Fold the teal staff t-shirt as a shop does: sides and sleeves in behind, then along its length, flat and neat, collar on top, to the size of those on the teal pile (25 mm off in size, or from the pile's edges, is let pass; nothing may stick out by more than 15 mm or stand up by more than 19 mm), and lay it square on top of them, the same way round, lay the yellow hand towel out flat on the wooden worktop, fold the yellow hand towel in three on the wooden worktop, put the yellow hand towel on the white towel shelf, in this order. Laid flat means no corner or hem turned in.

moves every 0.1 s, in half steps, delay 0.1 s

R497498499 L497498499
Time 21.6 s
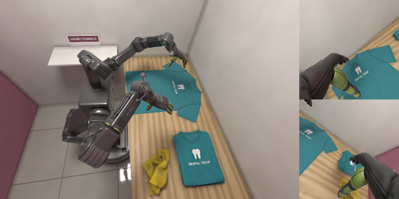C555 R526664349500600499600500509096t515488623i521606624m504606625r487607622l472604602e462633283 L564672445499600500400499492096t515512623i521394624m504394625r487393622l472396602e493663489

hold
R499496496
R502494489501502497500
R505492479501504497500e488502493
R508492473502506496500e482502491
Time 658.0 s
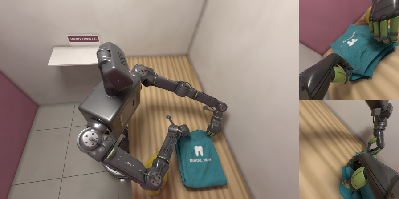C555 R575739345499600505591499542046t515517625i521577626m504577625r487578622l472580609e515680266 L626741346493599492518509598000t515452620i521441626m505444624r488449621l472447609e568681399

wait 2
R497490499
R497482499
R496474498
R494468499
R492464498501504502500
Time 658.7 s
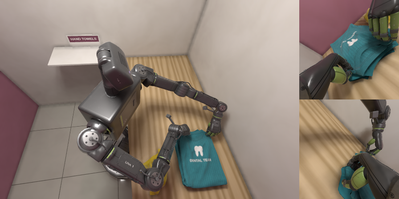C555 R574736345499600505591499542046t515517625i521577626m504577625r487578622l472580609e516678265 L626741346493599492518509598000t515452620i521441626m505444624r488449621l472447609e568681399

R488462493501510502500
R482462488500514500500
R475464481500514500500
R473470478501514502500
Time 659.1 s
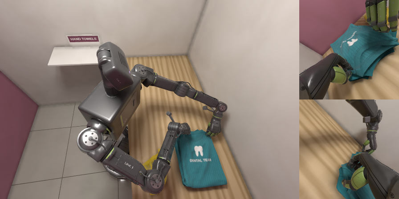C555 R571727342499600505594499533046t515517625i521577626m504577625r487578622l472580609e515675262 L626741346493599492518509598000t515452620i521441626m505444624r488449621l472447609e568681399

R474478479501512502500
R476486483498510501500e494490485
R481490486498506501500
R490494492
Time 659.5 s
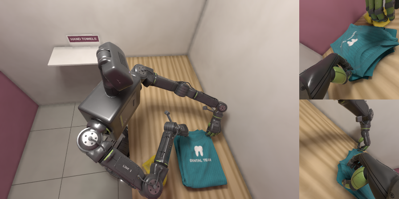C555 R567724339499600505596500526046t515517625i521577626m504577625r487578622l472580609e514674258 L626741346493599492518509598000t515452620i521441626m505444624r488449621l472447609e568680399

hold
R497498499500500500500
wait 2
R503498501501500497500
R510498500501500494500
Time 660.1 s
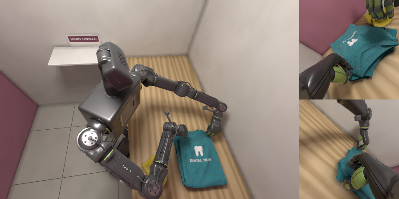C555 R566723338499600505597500526046t515517625i521577626m504577625r487578622l472580609e514674258 L626741346493599492518509598000t515452620i521441626m505444624r488449621l472447609e568680399

R516500499502500492500
R523502499501500487500
R528506498501500484500
R528510498503500483500
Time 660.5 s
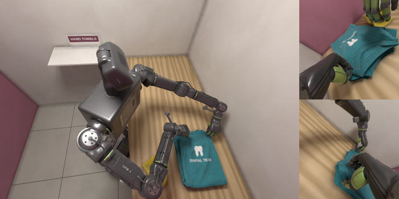C555 R571724338506600506596493526046t515517625i521577626m504577625r487578622l472580609e513676258 L626741346493599492518509598000t515452620i521441626m505444624r488449621l472447609e568680399

R525512498502502482500
R521514498502502482500
R518516498502500482500
R514520495502500482500
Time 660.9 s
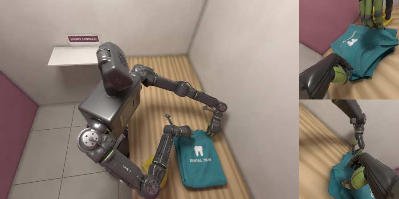C555 R578727338519598507595480525046t515517625i521577626m504577625r487578622l472580609e511681259 L626741346493599492518509598000t515452620i521441626m505444624r488449621l472447609e568680399

R509526496501500484500e488526501
R506530498501500487500e489526505
R502528499e490522507
R500522500e495516506
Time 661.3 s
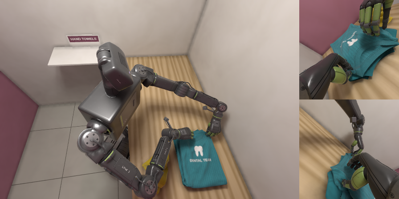C555 R581734337529595508592470525046t515517625i521577626m504577625r487578622l472580609e508686259 L626741346493599492518509598000t515452620i521441626m505444624r488449621l472447609e568680399

R497518499e496512505
R497512499e498506504
Re499502503
R497500499
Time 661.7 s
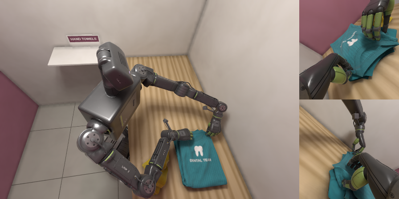C555 R581737337529595508592470525046t515517625i521577626m504577625r487578622l472580609e508688260 L626741346493599492518509598000t515452620i521441626m505444624r488449621l472447609e568680399

hold
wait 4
R497500499
R497502499
R497502499
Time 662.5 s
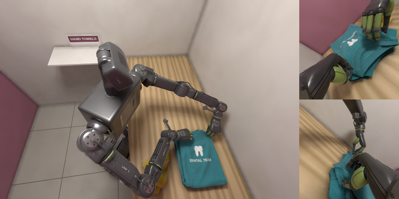C555 R581738337529595508592470525046t515517624i521577626m504577625r487578622l472580609e508688260 L626741346493599492518509598000t515452620i521441626m505444624r488449621l472447609e568681399

hold
R497502499t500499500
hold
hold
R499500498t501498500
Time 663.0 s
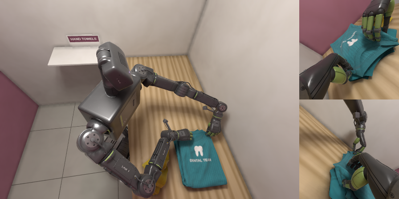C555 R581738337529595508592470525046t515517624i521577626m504577625r487578622l472580609e508689260 L626741346493599492518509598000t515452620i521441626m505444624r488449621l472447609e568681399

hold
R499502498
hold
Rt501498500
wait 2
R496500501501502497500
R493500500
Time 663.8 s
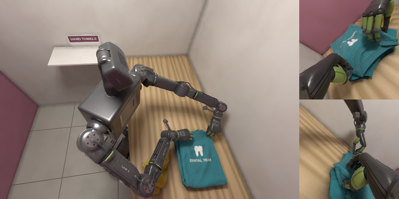C555 R581738337529595508592470525046t515516624i521577626m504577625r487578622l472580609e507689260 L626741346493599492518509598000t515452620i521441626m505444624r488449621l472447609e568680399

R490502500
R488502501
R487500502t501497501
R487500502t501496501
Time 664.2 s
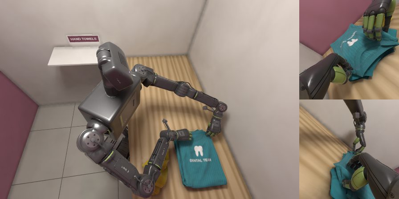C555 R579738338530595508592469524045t515518624i521577626m504577625r487578622l472580609e507690260 L626741346493599492518509598000t515452620i521441626m505444624r488449621l472447609e568681399

R488502501
R487502499
R487502499t501495501
R487502499
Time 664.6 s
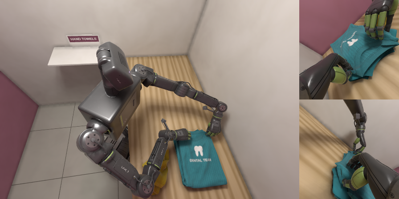C555 R577738338530595508592469524044t515518624i521577626m504577625r487578622l472580609e506691260 L626741346493599492518509598000t515452620i521441626m505444624r488449621l472447609e568681399

R488502501t501494501
R488502501t501493500
R487502502
R486502500t501492500
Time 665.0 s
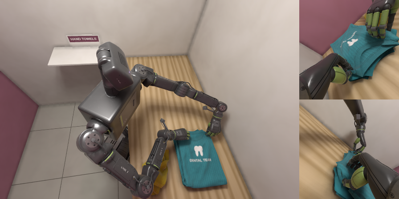C555 R576738338530595508592469524044t515518625i521577626m504577625r487578622l472580609e505691260 L626741346493599492518509598000t515452620i521441626m505444624r488449621l472447609e568681399

R487502499
R487502499
hold
R494502499
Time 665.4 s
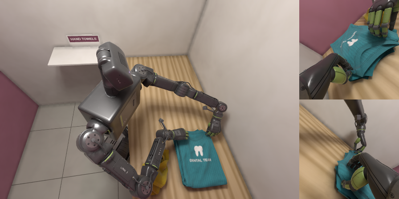C555 R574739338530595508592469524049t516513625i521577626m504577625r487578622l472580609e504692259 L626741346493599492518509598000t515452620i521441626m505444624r488449621l472447609e568681399

Rt500498500
Rt500499500
hold
Rt499500500
Rt499501500
hold
Rt499502500
Lt505474484i499524489m500511495l500499500
Rt499502500 L497496502t503488495i500515495m500506498r500497500l500496500
Rt499502500 L498494504t501508502i500503498m499498500r500491500l500492500
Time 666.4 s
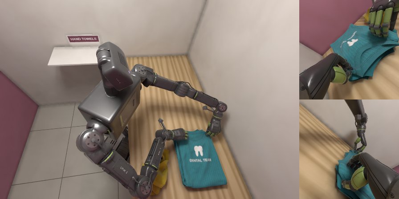C555 R573739338530595508592469524047t515515625i521577626m504577625r487578622l472580609e504692259 L626740346493599492518509598000t516452621i522441626m504444625r488448621l472445609e568680399

L497494507t500515504i499499500m500495501l500492500
Rt499502500 L497494507t499520504i499496499m500492500r500490500l500492500
L496496505t500517503i499494500l500493500
L497496502t500509501i500494500m500495500r500494500l500493500
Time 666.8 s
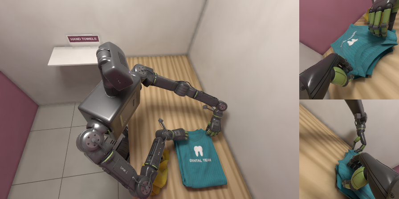C555 R573739338530595508592469524046t514517625i521577626m504577625r487578622l472580609e504692259 L626740348493599492518509598018t515470625i521438625m504437625r488437621l472436609e568680400

Rt500501500 L498496504t500503500
L498496504t500502499i500496500m500496500r500495500l500495500
L496496505
L496496505t500503500i500496500m500496500r500495500l500496500
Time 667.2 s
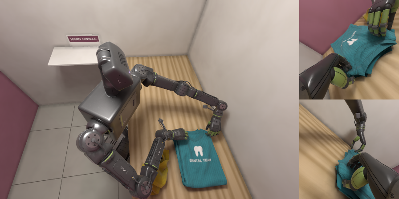C555 R573739338530595508592469524045t514517625i521577626m504577625r487578622l472580609e504692259 L626740349493599492518509598027t515474624i521433625m504433625r488432621l472430609e569680400

Rt501500500 L496496505
L497496507
L498498511t500501500
Rt501499499 L500498514
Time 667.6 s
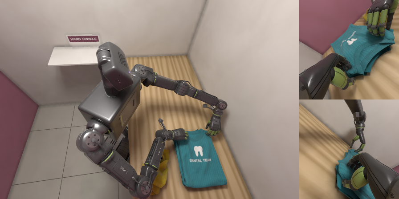C555 R573739338530595508592469524045t515517624i521577626m504577625r487578622l472580609e504692259 L627740351493599492518509598031t515476624i521430625m504430625r488429621l472428609e568680401

R498498501 L499496516
L499496516
Rt500499500 L499498516
L498496511
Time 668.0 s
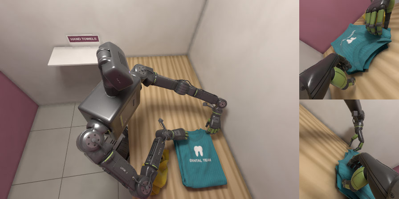C555 R574739339530595508592469524046t515517624i521577626m504577625r487578622l472580609e504692259 L627740354493599492518509598032t515477624i521430625m504430625r488429621l472428609e569680402

Rt500499501
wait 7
Rt500499500
Rt500497500i500501500m500501500r500501500l500501500 L494496499
R497490499 L494488502
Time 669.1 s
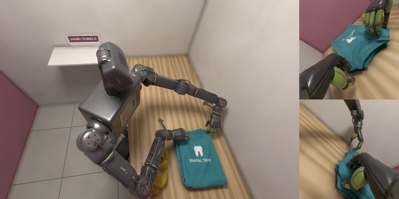C555 R574739339530595508592469524046t515516624i521577626m504577625r487578622l472580609e504692259 L627740355493599492518509598032t515477624i521430625m504430625r488429621l472428609e569680403

R496480498 L495480503
R494470499t500499500 L496470505
R494464499t500501500 L496464505502498499500
R491460497501504504500 L494458502503492501500
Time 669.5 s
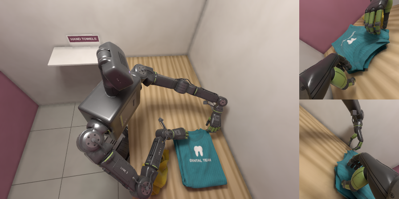C555 R573735339530595508592469524049t515514624i521578626m504578625r487579622l472581609e505690258 L627735355493599493517509598032t515477624i521430625m504430625r488429621l472428609e568679407

R485458496500508510500 L490458500506486501500
R477458494501510512500e514474495 L487458495504484499500
R469458490501510512500e512474492 L484460494504484499500
R459464487502510513500e505482489 L480464492504482499500
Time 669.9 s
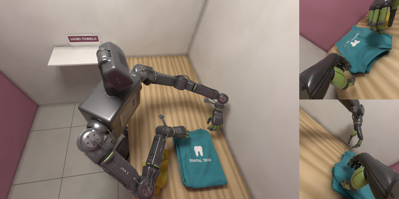C555 R568725337523597507596476517049t515515624i521578626m504578625r487579622l472581609e507685257 L625726355494600496506505600032t515477624i521430625m504430625r488429621l472428609e567679415

R454468486502510513500 L477468487506482498500
R454472486501508509500 L477472487504486499500
R457478486500508507500 L479478487503488501500e499490516
R466486489500506507500 L483486490503490501500
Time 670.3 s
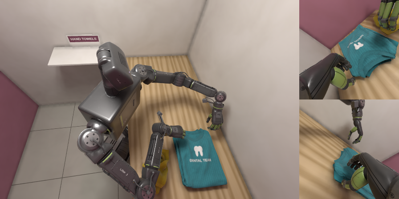C555 R559720335517598507598483511049t515515624i521578626m504578625r487579622l472581609e507684254 L622721353495600498496501600032t515477624i521430625m504430625r488429621l472428609e565678421

R474492491500504507500 L487490492503494501500
R484496494 L491496494
hold
hold
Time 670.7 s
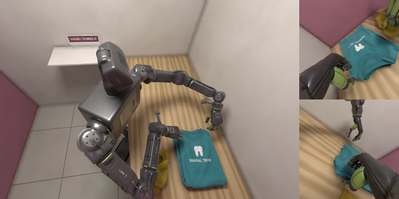C555 R555718333513599507599486509049t515515624i521578626m504578625r487579622l472581609e506683254 L620720352494600500492499600032t515477624i521430625m504430625r488429621l472428609e565678422

hold
hold
R496496501 L495494489
R494494502 L490490478
R493492505501500502500 L486486466
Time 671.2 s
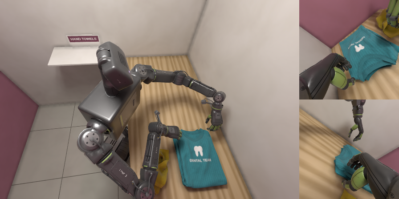C555 R555718334513599506599487509049t515515624i521578626m504578625r487579622l472581609e506683254 L619719349494600500492500600032t515477624i521430625m504430625r488429621l472428609e566678421

R492490506499500503500 L482482456
R490488507499500503500 L477480445499498498500
R487488509499500503500 L474480438
R485488510499500506500 L472482437
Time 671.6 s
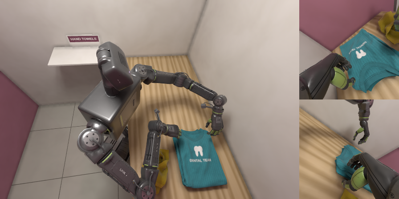C555 R553716335510599506599489509049t515515624i521578626m504578625r487579622l472581609e508683255 L615715338495600499491500600032t515477624i521430625m504430625r488429621l472428609e567678416

R485488513 L469484437
R483492511501500504500 L469490437
R483492514501500504500 L467494438
R481492515499500506500 L464496437500502500500
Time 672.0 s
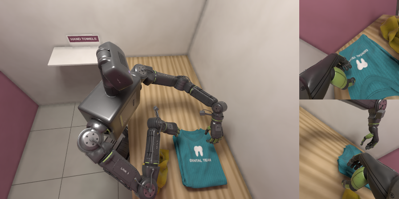C555 R549714339506600506599493509049t515515624i521578626m504578625r487579622l472581609e510683258 L608713323494600500491500600032t515477624i521430625m504430625r488429621l472428609e568679408

R481494515499500506500 L464496437
R481494518499500506500 L463496438499502498500e506498462
R479494519499500506500e515494519 L459496441499504498500
R481494518501500504500 L462498448
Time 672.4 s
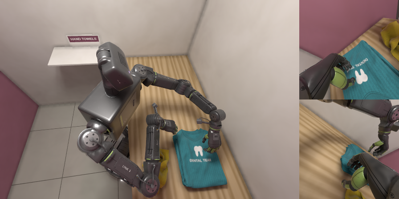C555 R546714342502600505600497509049t515515624i521578626m504578625r487579622l472581609e513682263 L601713311495600500493500600032t515477624i521430625m504430625r488429621l472428609e569679400

R483496514499500503500 L468498457
R486498512499500503500 L475498466500502500500
R488498508499500503500 L481496476
R493498505 L489498488
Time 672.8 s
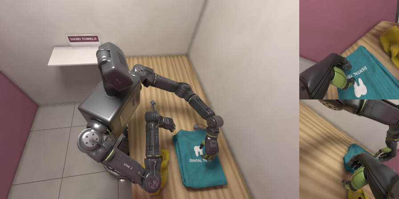C555 R543713345500600505600500509049t515515624i521578626m504578625r487579622l472581609e514682266 L596713303495600500495500600032t515477624i521430625m504430625r488429621l472428609e569679395

hold
hold
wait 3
Lt504498500i500495501m500499500
Lt528487498i501477500m500487503r500495501l500499500
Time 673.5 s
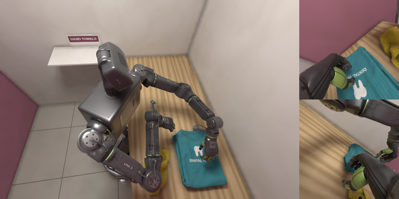C555 R543713345500600505600500509049t515515624i521578626m504578625r487579622l472581609e514682266 L595713303495600500495500600032t515476624i521429626m504430625r488429621l472428609e569679395

Lt547466486i503454492m499458502r498478502l497490500
Lt548447469i505437475m500439492r497454496l492472494
Lt523438457i505451474m500437479r496442484l490462486
Lt497449461i503475483r497450476l492465481
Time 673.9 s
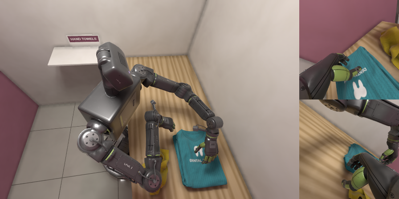C555 R543713345500600505600500509049t515515624i521578626m504578625r487579622l472581609e514682266 L595713303495600500495500600046t567438606i524375613m504381625r485396622l467410607e569679395

Lt487468475i501492493l496478484
Lt489487491i501495495m500490490r499488489l498488489
Lt494496499r499495495l499494494
L493498497t496499500i500497496l499496496
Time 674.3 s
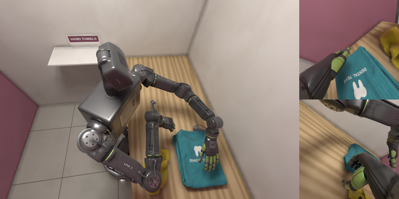C555 R543713345500600505600500509049t515515624i521578626m504578625r487579622l472581609e514682266 L595713303495600500495500600028t559397574i527358599m504350605r483357600l461380588e569679395

L489502491497500499500
L482506484494502499500r500500499
L476510480491504497500i500499498r500499499
L472514473488504496500i500498497r500500499
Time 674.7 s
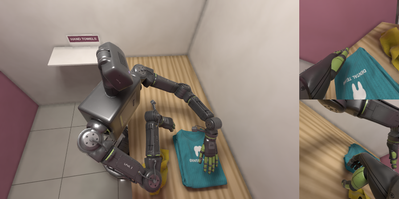C555 R543713345500600505600500509049t515515624i521578626m504578625r487579622l472581609e514682266 L593714300495600497496503600029t555396574i526358599m504347602r482355598l460377585e568682395

L467520469488504496500
L467524469486504497500i501498497
L470526470486504497500
L471528471486504497500
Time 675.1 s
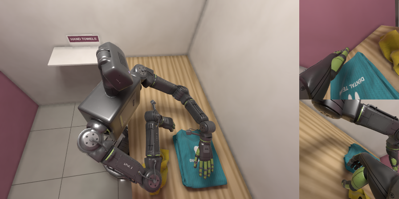C555 R543713345500600505600500509049t515515624i521578626m504578625r487579622l472581609e514682266 L587720294497599487499513599028t555396574i526359600m504347602r482355597l460377585e565688394

L472532473483504497500i500497497
L476532475483504497500
L478532479486504497500i500497496
L481536479487506499500i500498497
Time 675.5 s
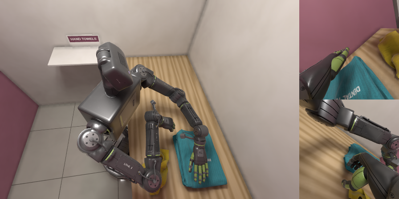C555 R543713345500600505600500509049t515515624i521578626m504578625r487579622l472581609e514682266 L582726288499597476502524597029t555396574i527357598m504347602r482355597l460377585e561695393

L483540478489506498500i500499499
L483540478490504500500i500501500
L485544481490504500500i500501501
L490546485490504500500
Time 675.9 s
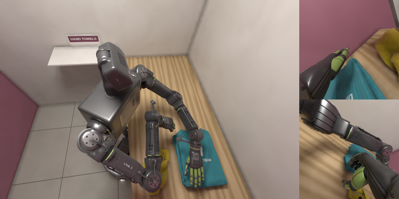C555 R543713345500600505600500509049t515515624i521578626m504578625r487579622l472581609e514682266 L578737282498594467506533594029t555396574i527357597m504347602r482355597l460377585e556700391

L493546493491504501500
L496544498
L497538499497502499500
L497530499
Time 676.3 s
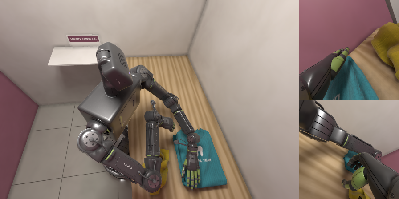C555 R543713345500600505600500509049t515515624i521578626m504578625r487579622l472581609e514682266 L577747281497593463508537592030t555396574i527356597m504347602r482355597l460377585e552705389

L497522499
L497512499
hold
hold
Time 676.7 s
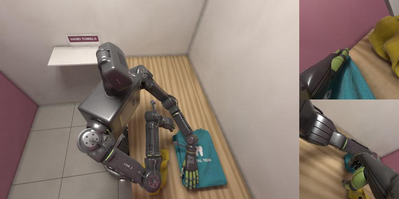C555 R543713345500600505600500509049t515515624i521578626m504578625r487579622l472581609e514682266 L577751281497593463508538592030t555396574i527356597m504347602r482355597l460377585e551706388

hold
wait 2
L501498502
hold
hold
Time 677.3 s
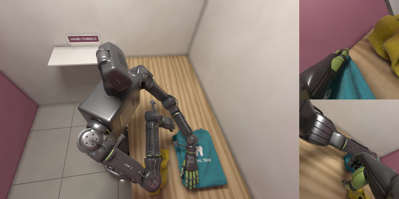C555 R543713345500600505600500509049t515515624i521578626m504578625r487579622l472581609e514682266 L578751281497593463508538592030t555396574i527356597m504347602r482355597l460377585e551706388

hold
L497500499
L497502499
L497504499
L498504501
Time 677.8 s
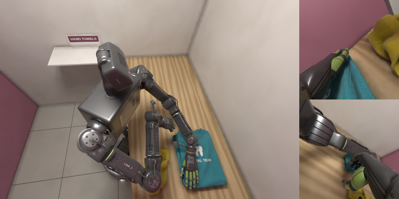C555 R543713345500600505600500509049t515515624i521578626m504578625r487579622l472581609e514682266 L577751281497593463508538592030t555396574i527356597m504347602r482355597l460377585e551706388

L498506501
L497506499
L497504499
L497504499
